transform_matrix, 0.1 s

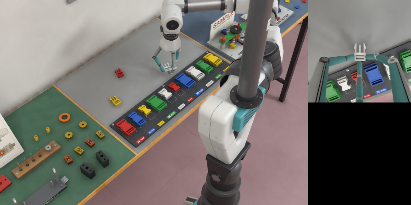R 464 -304 42, 6 -4 -100, -87 -49 -4, 22, tips 0 -23 200, 20 13 200, -6 3 199. Camera -310 765 1362, 41 -51 -76, -79 -61 -1
matrix: 0.487 -0.871 0.062 0.464 -0.871 -0.490 -0.035 -0.304 0.061 -0.036 -0.997 0.042; gripper: 0.022; thumb: 0.000 -0.023 0.200; index: 0.020 0.013 0.200; middle: -0.006 0.003 0.199

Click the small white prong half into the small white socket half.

matrix: 0.604 -0.794 0.065 0.412 -0.795 -0.607 -0.026 -0.263 0.060 -0.036 -0.998 0.049; gripper: 0.007; thumb: 0.000 -0.013 0.198; index: 0.010 0.000 0.196
